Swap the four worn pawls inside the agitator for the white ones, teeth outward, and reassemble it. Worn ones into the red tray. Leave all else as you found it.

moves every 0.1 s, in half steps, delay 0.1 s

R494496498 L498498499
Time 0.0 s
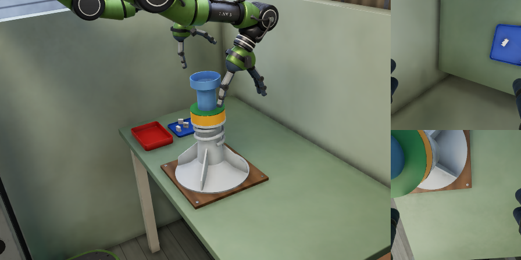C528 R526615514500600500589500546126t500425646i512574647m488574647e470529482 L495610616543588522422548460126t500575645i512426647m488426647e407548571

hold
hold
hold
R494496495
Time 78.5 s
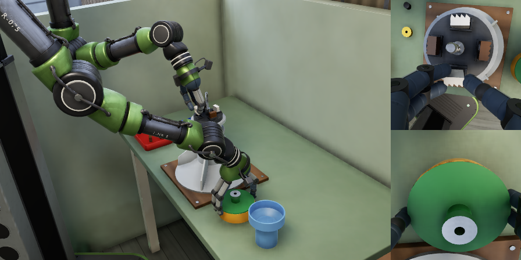C528 R516676468500600500411500454100t500443645i512560647m488560647e431571442 L492621514515597521547512412015t500516645i512486647m488483647e394581543

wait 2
L497500500
L498504499502504501500
L500508500503506502500
L501510498503506502500
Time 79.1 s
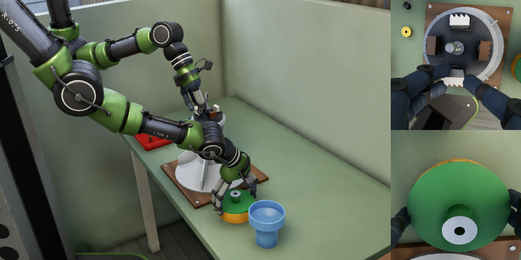C528 R516676468500600500411500454100t500443645i512560647m488560647e431571442 L492622514514597521546512412015t500516645i512486647m488483647e394581543

L500508500
L500506497
L497504495
L498502496493502505500
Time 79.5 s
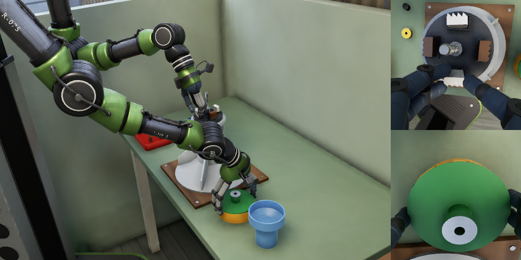C528 R516676468500600500411500454100t500443645i512560647m488560647e431571442 L492623514514597522544514411015t500516645i512486647m488483647e395581543

L500502500485500509500
L503502505479500514500
L504504508474500517500
L504506508472500519500
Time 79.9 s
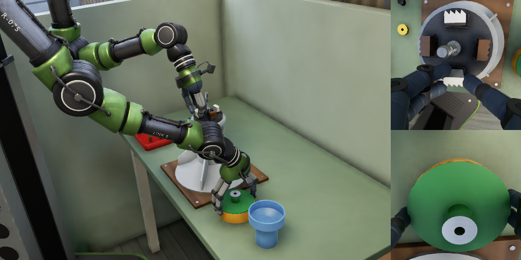C528 R516676468500600500411500454100t500443645i512560647m488560647e431571442 L492624513510598517543511411014t500516645i512486647m488483647e397581542

L504506508474500517500
L503502505480500512500
hold
Lm500505498
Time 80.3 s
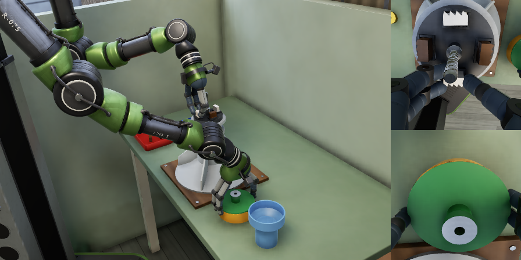C528 R516676468500600500411500454100t500443645i512560647m488560647e431571442 L493625514501600503543502410014t500516645i512486647m488483647e400581541

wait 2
Lt500498500m500504499
Lt500499500i500501500m500501500
Lt500501500i500499500m500499500
Lt500502500i500498500m500498500
Lt500503500i500496500m500497500
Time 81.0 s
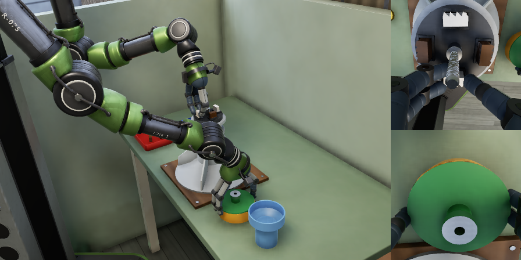C528 R516676468500600500411500454100t500443645i512560647m488560647e431571442 L493625514500600501543501410016t500517645i512486647m488482647e401581541

Lt500504500i500495500m500496500
Lt500505500i500492500m500495500
Li500494500m500497500
Li500497500m500500499
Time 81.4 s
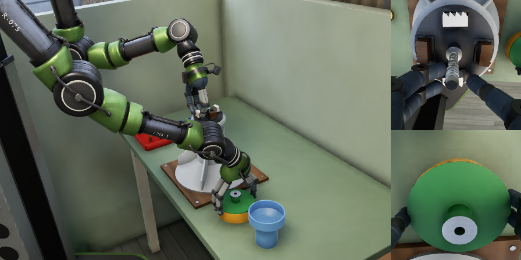C528 R516676468500600500411500454100t500443645i512560647m488560647e431571442 L493625514500600501543501410026t500521645i512480647m488477647e401581541

Lm500501500
L497498500
L497486500
L499474502501502498500
L512466507505506494500
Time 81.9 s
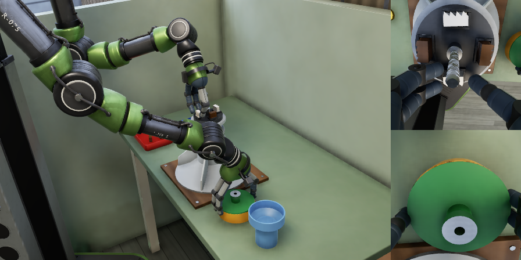C528 R516676468500600500411500454100t500443645i512560647m488560647e431571442 L493624514500600501543501410028t500523645i512478647m488478647e401581541

L529466515511514486500
L554472532522528472500
L571480549534544460500
L584484558546560452500
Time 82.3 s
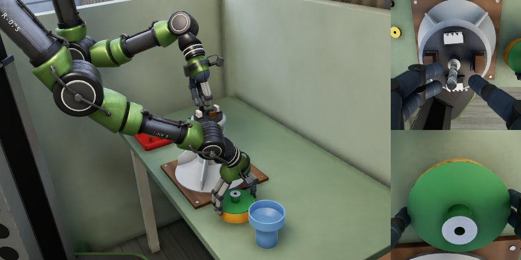C528 R516676468500600500411500454100t500443645i512560647m488560647e431571442 L499619518509599507534504406028t500523645i512478647m488478647e403581541

L587484561552570447500
L582480554558578446500
L575476547561582449500
L567474535563584453500
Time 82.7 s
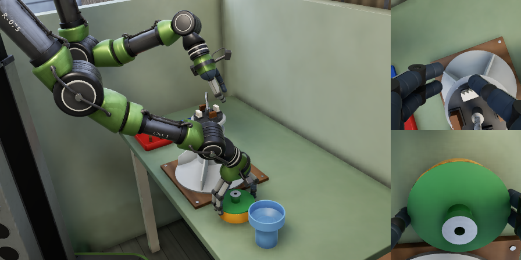C528 R516676468500600500411500454100t500443645i512560647m488560647e431571442 L513617527541588524502526403028t500523645i512478647m488478647e405581541

L558472523563586458500
L549472508563588463500
L541474497564590467500
L532476485565592470500
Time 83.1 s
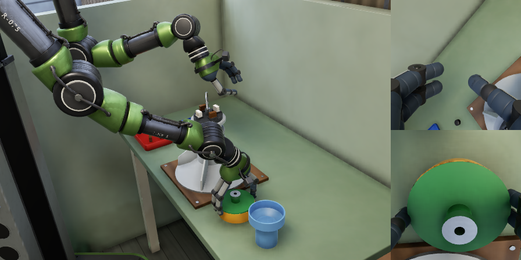C528 R516676468500600500411500454100t500443645i512560647m488560647e431571442 L523612531571566524470559425028t500523645i512478647m488478647e404581541

L524478476565592472500
L513482467564594477500
L505488461565594480500
L495494455565594482500
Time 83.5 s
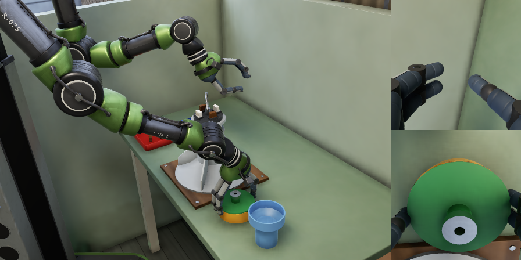C528 R516676468500600500411500454100t500443645i512560647m488560647e431571442 L528609527587549504454583470028t500523645i512478647m488478647e403581541

L487498452564594484500
L477504451563594488500
L472508452563594491500
L463512456565594495500
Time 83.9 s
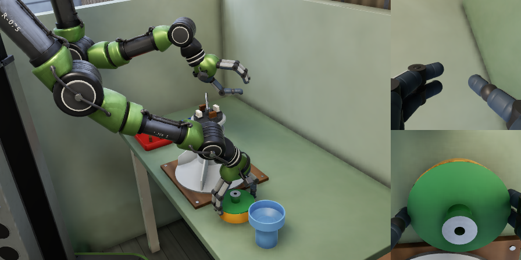C528 R516676468500600500411500454100t500443645i512560647m488560647e431571442 L526609520585546476459588523028t500523645i512478647m488478647e401581541

L458516459567594496500
L452520464567594499500
L449522468567594499500
L447522476567594502500
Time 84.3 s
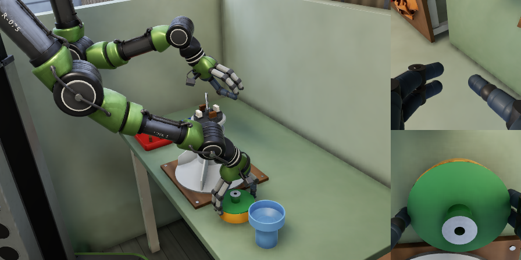C528 R516676468500600500411500454100t500443645i512560647m488560647e431571442 L520611513568557454484572568028t500523645i512478647m488478647e400581541

L447522483568594505500
L448520492569594506500
L451516497569592506500
L456512504569592509500
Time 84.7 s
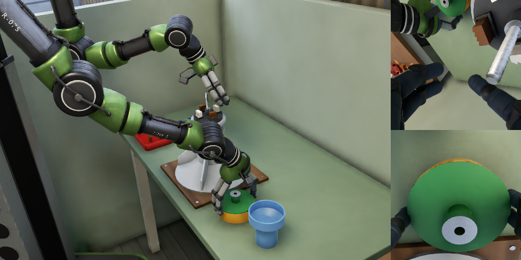C528 R516676468500600500411500454100t500443645i512560647m488560647e431571442 L511616510541577451524543587028t500523645i512478647m488478647e401581541

L462508506569590509500
L471504508570590512500
L478502508571588513500
L486506504567582515500
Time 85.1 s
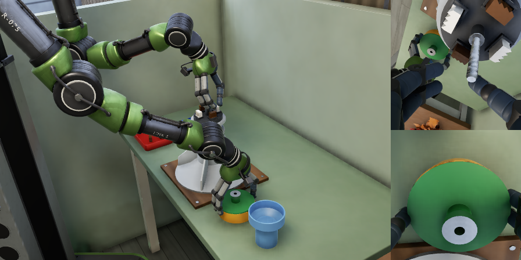C528 R516676468500600500411500454100t500443645i512560647m488560647e431571442 L505618511517594469563514576028t500523645i512478647m488478647e403581540

L493510499560572517500
L497520498544552515500
L498526496528532509500
L497532498513516506500
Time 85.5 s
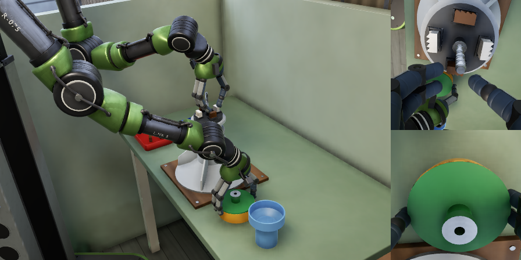C528 R516676468500600500411500454100t500443645i512560647m488560647e431571442 L504620512501600496587501550028t500523645i512478647m488478647e409581537

L497530498
L497524500
hold
hold
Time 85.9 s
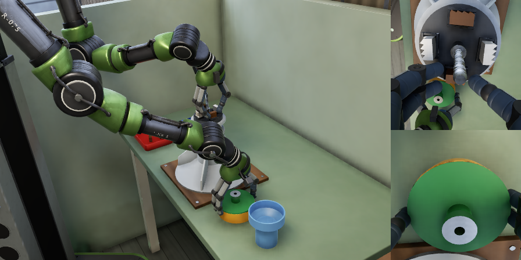C528 R516676468500600500411500454100t500443645i512560647m488560647e431571442 L504624512500600500589500546028t500523645i512478647m488478647e409580537

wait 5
L499498502
hold
hold
L500498500t500495500i500505500m500505500
hold
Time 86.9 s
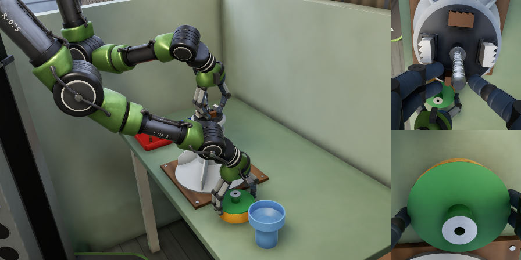C528 R516676468500600500411500454100t500443645i512560647m488560647e431571442 L504625512500600500589500546028t500523645i512478647m488478647e409580537

Lt500495500i500505500m500505500
L498496499i500502500
L497484500t500496499i500503499m500503499
L497470500t500495498i500504498m500504498
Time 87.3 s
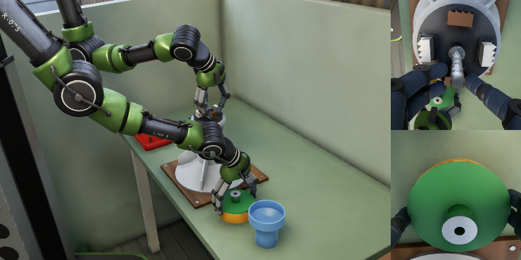C528 R516676468500600500411500454100t500443645i512560647m488560647e431571442 L504625512500600500589500546018t500518646i512483647m488482647e409580537

L497448500501498498500i500505498
L496426502500492500500i500504499m500504499
L491402508500478500500
L482390519500462500500m500503500
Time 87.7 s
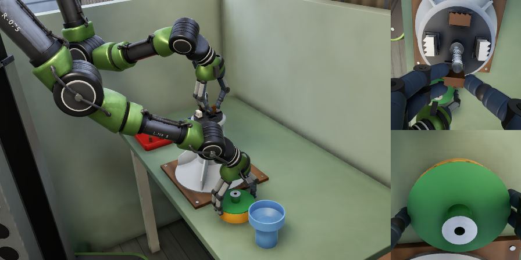C528 R516676468500600500411500454100t500443645i512560647m488560647e431571442 L504618512500600500588500547016t500516645i512484646m488484646e410580537

L466406540500442500500
L451436558500424500500
L435484579502410501500
L424526593502402501500
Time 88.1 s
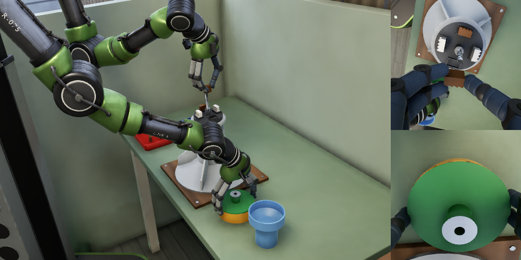C528 R516676468500600500411500454100t500443645i512560647m488560647e431571442 L500604517501600500573500568016t500516645i512484646m488484647e413580536

L422560599502402501500
L421582600502408501500
L423596597502416501500
L423602595502422501500
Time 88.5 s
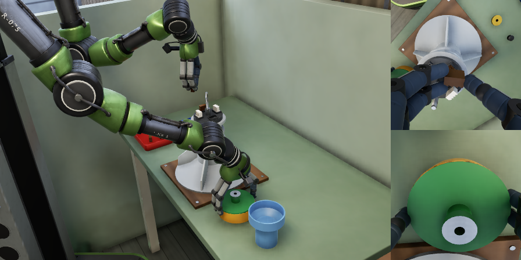C528 R516676468500600500411500454100t500443645i512560647m488560647e431571442 L489610531500600499530501595016t500516645i512484646m488484647e405581539

L425606591502428501500
L427608590502434501500
L428610588501438498500
L428610588501442498500
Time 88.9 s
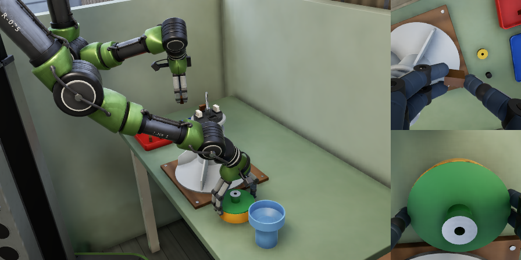C528 R516676468500600500411500454100t500443645i512560647m488560647e431571442 L477627546500600500489500599016t500516645i512484646m488484647e395581542

L426610587501444498500
L426610587502448501500
L428608588502452501500
L428608588502456501500
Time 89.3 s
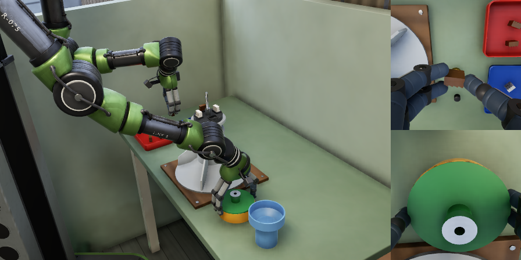C528 R516676468500600500411500454100t500443645i512560647m488560647e431571442 L467644560500600500460500591016t500516645i512484646m488484647e387580541

L428606588500460500500
L428602588501464498500
L434592578501472498500
L444580565503478500500
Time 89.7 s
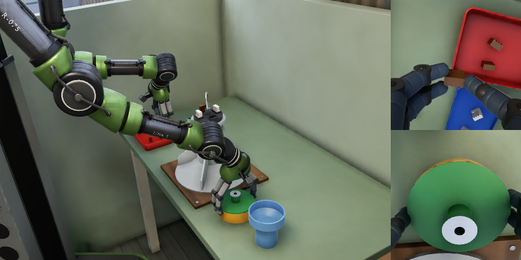C528 R516676468500600500411500454100t500443645i512560647m488560647e431571442 L456661574500600499440501580016t500516645i512484646m488484647e386580538

L463570544
L480564525
L493556509
L496548502
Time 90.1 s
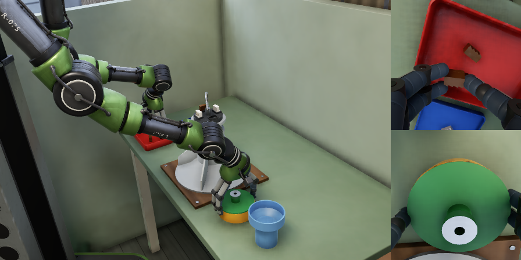C528 R516676468500600500411500454100t500443645i512560647m488560647e431571442 L449673582500600500432500574016t500516645i512484646m488484647e389581537

L498530499
L498516499
hold
hold
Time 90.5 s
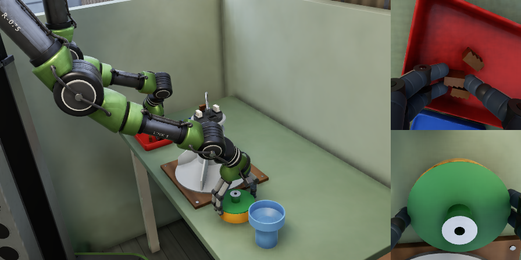C528 R516676468500600500411500454100t500443645i512560647m488560647e431571442 L448680583500600500432500574016t500516645i512484646m488484647e392581538

hold
Lt500498499i500503499
Lt500499500i500501500m500501500
Lt500501500i500499500m500499500
Lt500502500i500498500m500497500
Lt500503500i500496500m500496500
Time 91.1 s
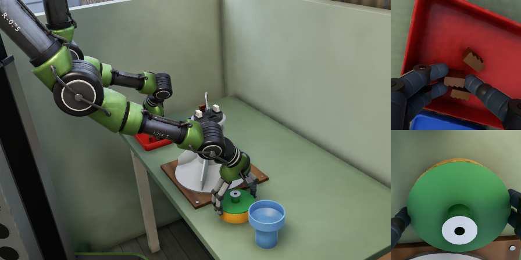C528 R516676468500600500411500454100t500443645i512560647m488560647e431571442 L448680583500600500432500574018t500518645i512483647m488483647e392581538

Lt500504500i500496500m500496500
Lt500503500m500496500
Lt500502500
L498496499t500502500
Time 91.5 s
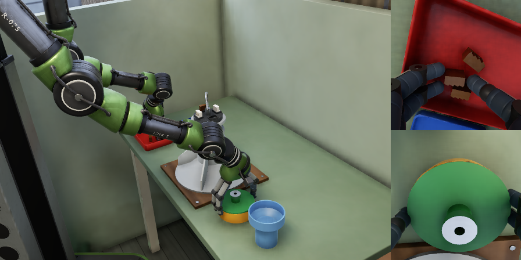C528 R516676468500600500411500454100t500443645i512560647m488560647e431571442 L448680583500600500432500574025t500521645i512479647m488479647e392581538

L498486499
L500472500
L513458510500502500500
L530450521500506500500
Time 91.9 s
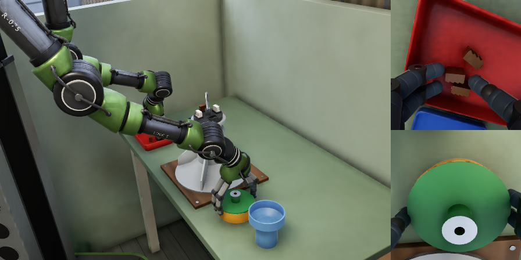C528 R516676468500600500411500454100t500443645i512560647m488560647e431571442 L449678583500600500432500574028t500523645i512479647m488478647e391581538

L560446540500518500500
L587448558500530500500
L610456574500548500500
L622468581500562500500
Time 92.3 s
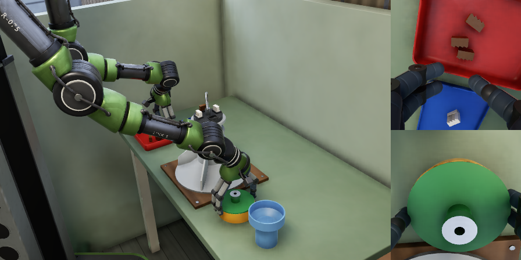C528 R516676468500600500411500454100t500443645i512560647m488560647e431571442 L458670589500600500440500580028t500523645i512479647m488478647e395581540

L627490585500570500500
L627508585500570500500
L618524580501560498500
L605532570501546498500
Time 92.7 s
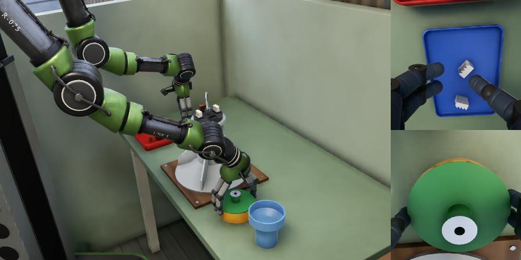C528 R516676468500600500411500454100t500443645i512560647m488560647e431571442 L478669602499600499473500596028t500523645i512479647m488478647e410580547

L580530553501530498500
L557524537
L532512520501508498500
hold
